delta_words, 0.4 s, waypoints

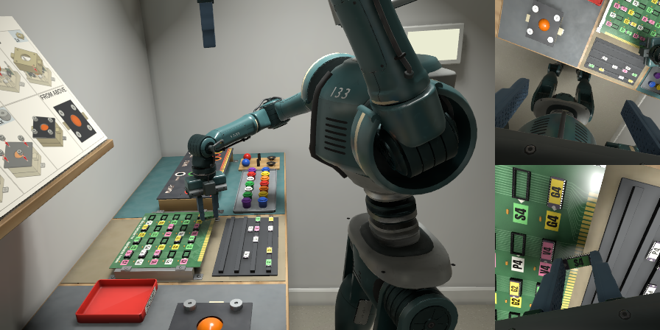R -149 549 1120, 0 100 -1, 93 1 37, 31. L -74 44 827, 0 100 0, -7 0 100, 110. Base. Camera 1482, -2 34 94, 100 7 0

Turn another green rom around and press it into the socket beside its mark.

R left 54 down 3 away 53 ccw 48 tipleft 1 close 16 L right 0
